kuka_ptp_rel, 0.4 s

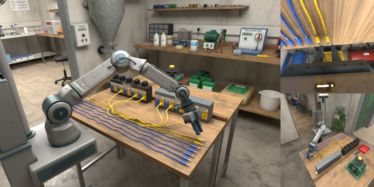R joints 7 60 -45 78 27 34 35, 596 -437 59, 8 -48 -87, 99 15 0, 22. Torso joints 492. Base. Camera -186 -860 664, 61 68 -41, 73 -68 -4

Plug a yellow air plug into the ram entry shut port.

PTP_REL {A1 0.48, A2 0.01, A3 0.81, A4 0.25, A5 0.01, A6 -0.96, A7 -1.06}
